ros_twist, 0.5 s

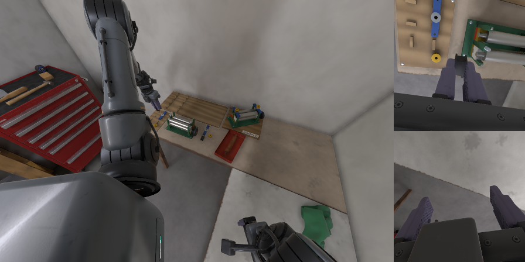R 319 24 243, 0 0 -100, 0 -100 0, 94. L 11 754 173, 18 1 -98, 82 -55 15, 17. Base. Head 82 52. Camera 171 74 754, 9 61 -79, 99 -14 0

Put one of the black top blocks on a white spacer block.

right_twist: {linear: {x: 0.000, y: 0.000, z: 0.000}, angular: {x: 0.00, y: 0.00, z: 0.00}}
right_gripper: {position: 0.094}
left_twist: {linear: {x: 0.091, y: -0.059, z: -0.064}, angular: {x: 0.01, y: -0.13, z: 0.00}}
left_gripper: {position: 0.000}
cmd_vel: {linear: {x: 0.000, y: 0.000}, angular: {z: 0.000}}
head: {pan: 0.00, tilt: 0.00}
